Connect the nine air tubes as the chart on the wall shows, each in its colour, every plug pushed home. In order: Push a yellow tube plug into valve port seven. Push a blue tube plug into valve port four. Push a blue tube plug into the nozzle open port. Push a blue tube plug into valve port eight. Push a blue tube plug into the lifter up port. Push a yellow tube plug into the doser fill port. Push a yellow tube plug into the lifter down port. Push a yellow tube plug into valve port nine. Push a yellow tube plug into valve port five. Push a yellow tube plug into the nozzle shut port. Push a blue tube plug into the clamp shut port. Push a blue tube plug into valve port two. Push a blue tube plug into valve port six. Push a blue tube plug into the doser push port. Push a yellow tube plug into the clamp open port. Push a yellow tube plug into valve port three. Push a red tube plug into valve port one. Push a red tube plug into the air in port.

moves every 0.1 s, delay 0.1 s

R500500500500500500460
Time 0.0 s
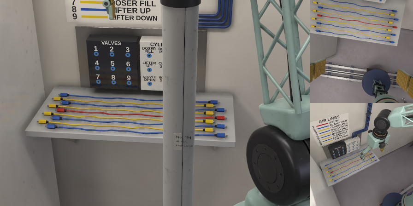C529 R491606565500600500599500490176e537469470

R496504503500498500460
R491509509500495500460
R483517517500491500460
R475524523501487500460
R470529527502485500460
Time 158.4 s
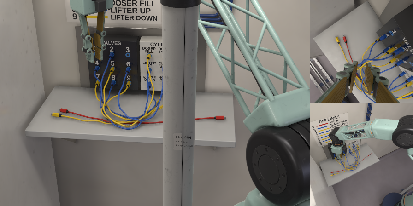C529 R441658629497600505573499568022e498521533

R451516491499482501500
R458527491499482501500
R469541492500483501500
R479549493500484501500
R484552494500485501500
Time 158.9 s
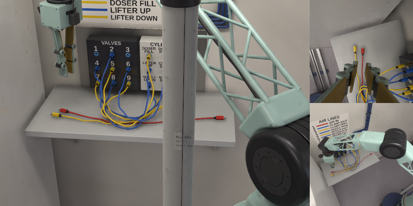C529 R418671625497600502547500588022e483534535

R485551494500486501500
R487545494501487501500
R489538495501489501500
R493528497501492501500
R495519498501495501500
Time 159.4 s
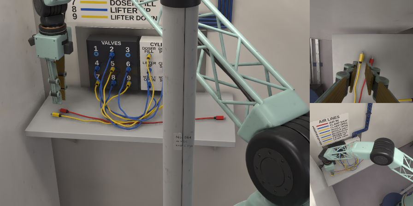C529 R411696622498600500524500597022e474550539

R498509499
hold
hold
hold
R499510501500505500500
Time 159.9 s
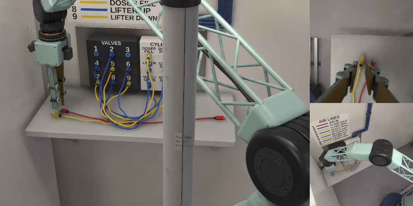C529 R410699621497600501521500598022e472552540

R498519501500509500500
R498523501500508500500
R499517501500506500500
R500512500
R500510500500501501500
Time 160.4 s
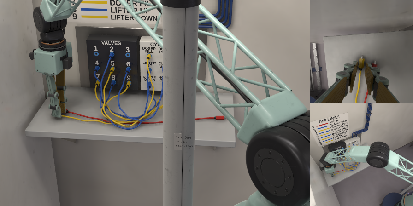C529 R409709622497600501533500594022e470559542

R500505500
R500502501
hold
R499502500500500500490
R499502500500500500490
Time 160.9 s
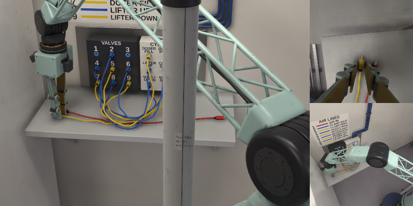C529 R409710622497600501533500594022e470559542

R500502500500500500490
hold
R500501500500500500486
hold
hold
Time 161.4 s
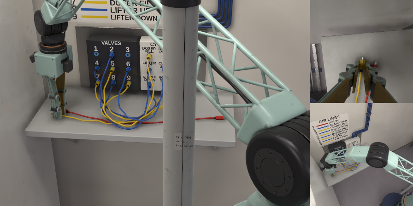C529 R409710622497600501533500594012e470559542

hold
hold
hold
R500491499
R500480498500502500500
R504464500500506500500
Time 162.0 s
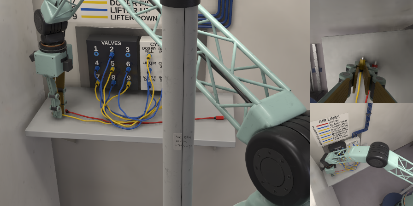C529 R409706622497600501535500594012e471556541

R509456503500510500500
R514452506499514500500
R516452508499517500500
R516454509499518500500
R516454509499519500500
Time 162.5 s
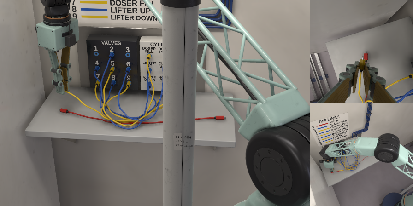C529 R416681625496600503559500581012e480540537

R516454510500519499500
R518456510499518499500
R522463511499519499500
R528473513500519500500
R535485515500519500500
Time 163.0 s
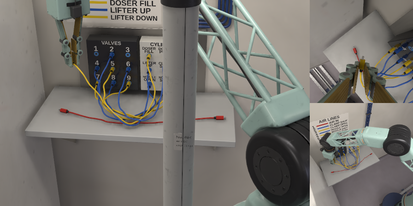C529 R426661629496600504582500558012e487530534

R541493516500518499500
R543499517499518499500
R544500516499519499500
R544500517500519499500
R544500517500518499500
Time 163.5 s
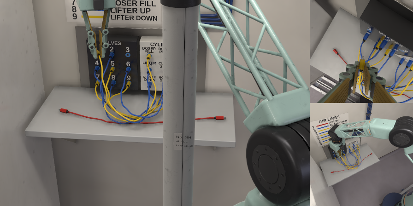C529 R449658638498600505597501525012e499525537

R543501517500518499500
R540504517500518499500
R528514517500515499500
R515524517500511499500
R504525513501507498500
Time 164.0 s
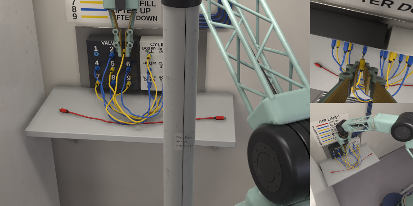C529 R469662646499600504600501494012e510526543

R501517508502504499500
R500506503
R500501502501500500500
hold
hold
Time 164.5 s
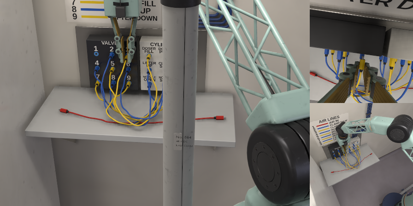C529 R470668650501600505599500488012e509531547

R500500503
R500500506
R500501507
R500501507
R501500507
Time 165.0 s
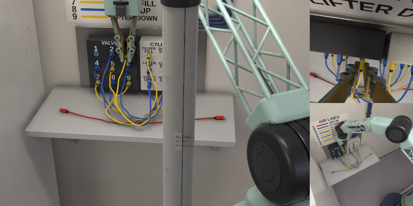C529 R470668652501600505599500488012e509533548

R501500508
R501500509
R501500510
R501500508
hold
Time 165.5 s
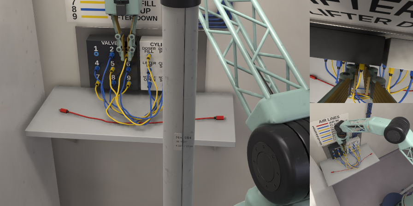C529 R470668654501600503599500488012e509537551

hold
R500500503
R500500501502500500514
R500500501502500500510
hold
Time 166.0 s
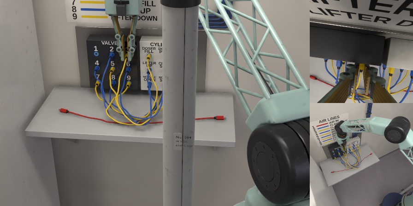C529 R470668654501600505599500488012e509535550

R501500501
hold
hold
hold
hold
R499490497
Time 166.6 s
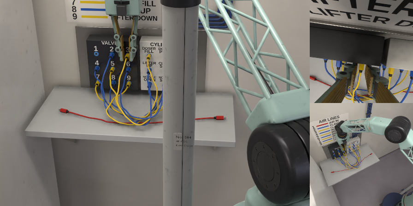C529 R470668655501600505599500488022e509535550

R498480494500499500500
R491474489500495500500
R482478486499490500500
R474487484499485500500
R469496484499482499500
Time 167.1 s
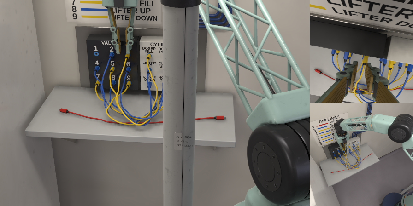C529 R466659650500600506600501496022e508529545

R468501485499481499500
R467501485499481500500
R469500485500482501500
R468500485500482501500
R468500485499481500500
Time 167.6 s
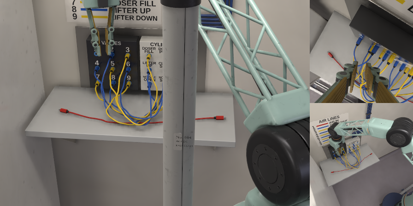C529 R447658641499600505594500534022e498529540

R468500486499481500500
R468501487500482501500
R468504486500482501500
R470514487499481500500
R472527489499482500500
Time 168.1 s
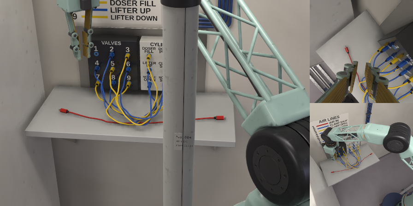C529 R431658635498600504578499563022e490531537

R477540492500484501500
R483548494500485501500
R486552496500487501500
R487552496500488501500
R489545496500489501500
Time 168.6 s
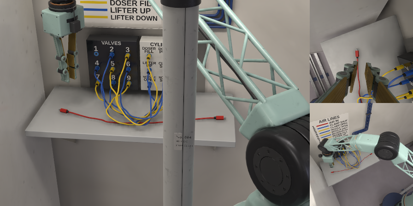C529 R418683631498600501553500585022e479548542

R491538497501491501500
R493528499501494501500
R496518499501496501500
R498508500
hold
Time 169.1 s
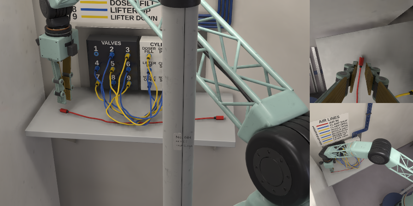C529 R414699630498600501541500591022e475556544

hold
hold
R501510500
R502519499
R502523499
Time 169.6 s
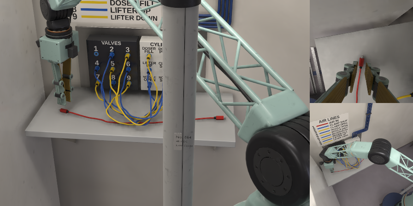C529 R414702629497600502542500591022e475558545

R502518500
R501512500
R500509500
R500505500
R500503500
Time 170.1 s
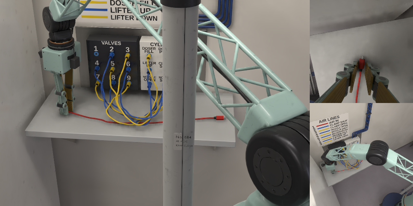C529 R415710629497600501542500591022e474561546

R500502500500500500490
R500502500500500500490
R500502500500500500490
hold
R500502500500500500493
R500502500500500500493
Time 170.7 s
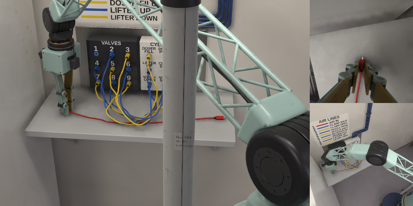C529 R415710629497600501542500591014e474562546

R500502500500500500493
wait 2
R500492499
R502480498500502500500
R507464499500506500500
R512456501500511500500
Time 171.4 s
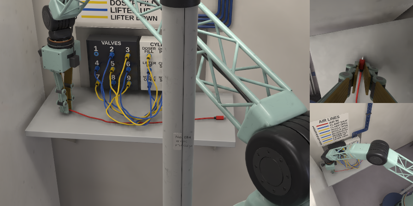C529 R415706629497600502543500590013e475559545

R516455503499515500500
R519456505499517500500
R520458507499519500500
R520458507499519500500
R519462507499519499500
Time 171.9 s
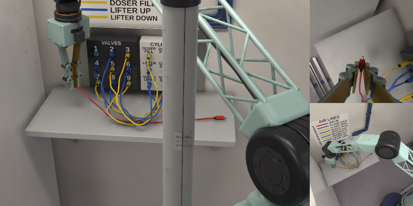C529 R424682630496600504567500575013e483541540

R517467509499519499500
R515475511499518499500
R513483512499518499500
R510491514500519499500
R509495515500519499500
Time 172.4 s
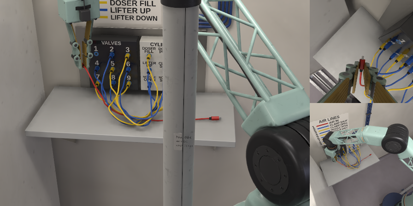C529 R433666636497600504590501543013e491534540

R508499517501518500500
R508500517501518500500
R507501518501519500500
R506501518500518500500
R506504518500516500500
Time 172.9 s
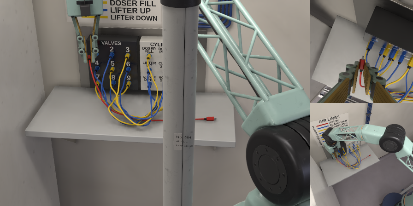C529 R437665644499600505599500512013e492538544

R505506517501513500500
R502507515501509500500
R501507512501506500500
R500504506501503500500
R500500501501501500500
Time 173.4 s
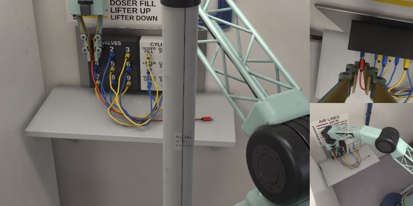C529 R440668653501600504599500489013e492548550

hold
hold
R500500503
R499500506
R500501507
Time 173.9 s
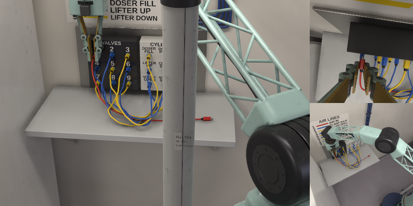C529 R440668653501600505599500489013e492547550

R500501507
R501499508
R501500509
R501500509
R500500510
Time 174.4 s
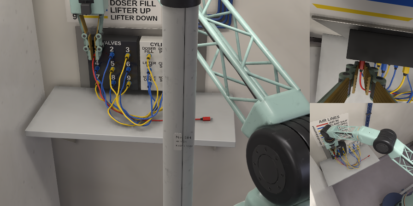C529 R440668657501600504599500488013e492553553

R500500508
hold
hold
R500500503
R500500501502500500514
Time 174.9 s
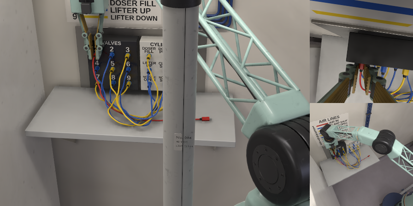C529 R440668658501600504599500488013e492554553

R500500500502500500509
R500500501
hold
hold
hold
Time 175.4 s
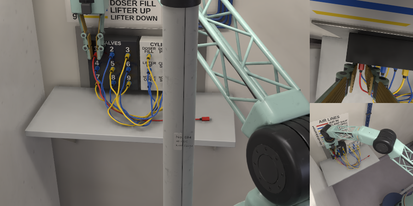C529 R440668658501600505599500488022e492552552

hold
hold
R500491497
R502481494
R512475488500504500500
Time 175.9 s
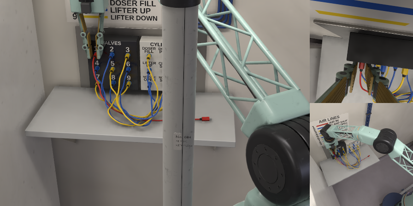C529 R440664657501600506599500488022e493549551

R524477484499509500500
R538486481499513500500
R547494480499516500500
R551499480499517500500
R551499480499517500500
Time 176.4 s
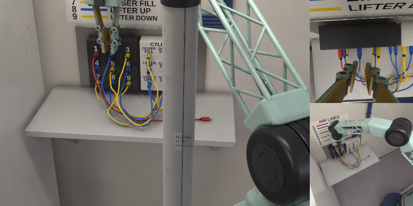C529 R460658646501600506593501464022e505527542

R551499480498517499500
R550499481498517499500
R550500481498517499500
R550499481498517499500
R550499481498517499500
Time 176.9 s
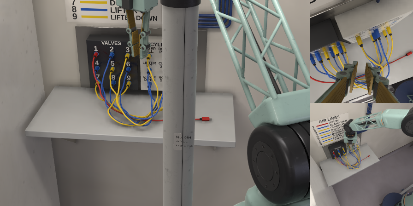C529 R488658635502600505577502436022e520512535

R550500481498517498500
R550500481498517498500
R550500482498517499500
R551501482498517499500
R549503483499517498500
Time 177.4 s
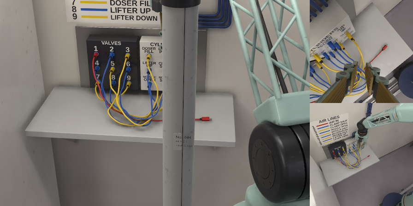C529 R512658625502600504555502416022e532504530

R542515484499517498500
R535528486498517499500
R525541489498517499500
R517548492499516499500
R512551493500515498500
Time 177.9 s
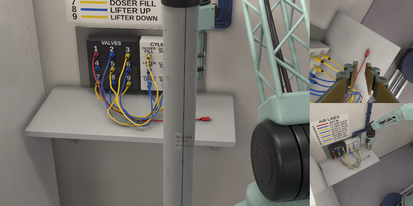C529 R532672616503600501525500403022e542503531

R512550493500514499500
R510544493500512499500
R508536495501510500500
R505526496501507500500
R504517497501505500500
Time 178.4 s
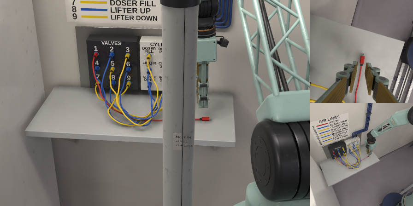C529 R537697613504600500500500400022e543517545

R502508499
hold
hold
hold
R499510500500498500500
